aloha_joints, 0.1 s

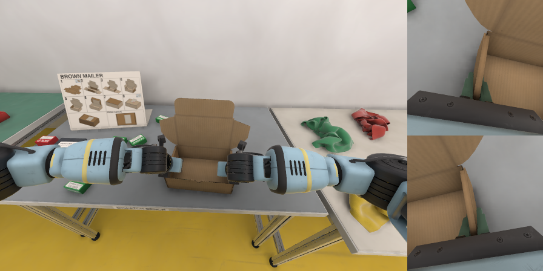R joints 100 31 -95 111 40 -83 92, 526 -108 25, 52 -5 -85, -11 -99 0, 9. L joints 108 35 -103 109 45 -67 81, 552 125 27, 52 -6 -85, -12 -99 0, 9. Torso joints 406. Base. Head 0 42. Camera 195 0 518, 75 0 -67, 0 -100 0
[1.885, 0.611, -1.800, 1.905, 0.780, -1.174, 1.405, 0.09, 1.746, 0.533, -1.653, 1.942, 0.703, -1.452, 1.613, 0.08, 0.406, 0.000, 0.000, 0.000, -0.002, 0.731]

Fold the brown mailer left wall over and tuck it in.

[1.870, 0.610, -1.806, 1.890, 0.765, -1.158, 1.403, 0.08, 1.731, 0.537, -1.664, 1.930, 0.675, -1.432, 1.613, 0.08, 0.405, 0.000, 0.000, 0.000, -0.002, 0.731]
